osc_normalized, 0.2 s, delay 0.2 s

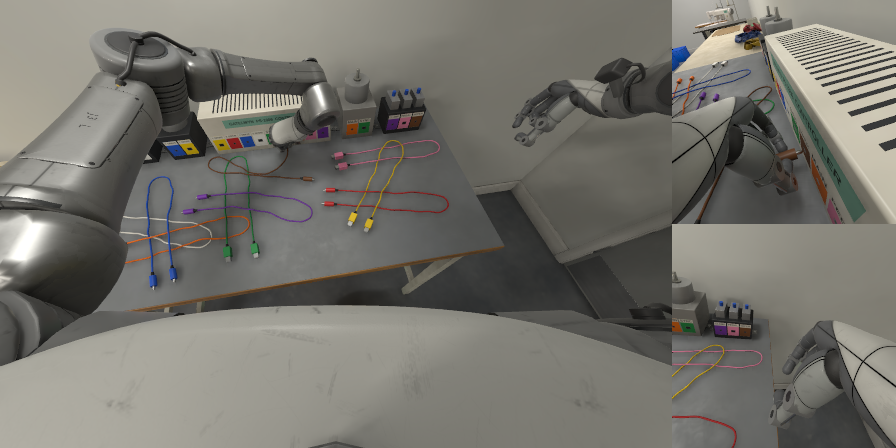R 524 -395 1051, 9 33 -94, 97 -26 0, 13, tips 16 30 122, 18 71 124, 7 47 80, -11 43 72. L 701 158 859, 40 9 -91, 21 -98 0, 2, tips 18 -38 122, 19 -64 124, 7 -48 68, -11 -47 60. Base. Head 0 62. Camera 120 -3 1389, 47 0 -88, 0 -100 0

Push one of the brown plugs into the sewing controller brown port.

[0.000, 0.000, 0.000, 0.000, 0.000, 0.000, 0.75, 0.000, 0.000, 0.000, 0.000, 0.000, 0.000, 0.000, 0.000, 0.000, 0.000, 0.000, 0.000, 0.012, 0.004, 0.000, 0.000, 0.000, 0.000, 0.99, 0.000, 0.000, 0.000, 0.000, 0.000, 0.000, 0.000, 0.000, 0.000, 0.000, 0.000, 0.000, 0.000, 0.000, 0.000, 0.000, 0.000]
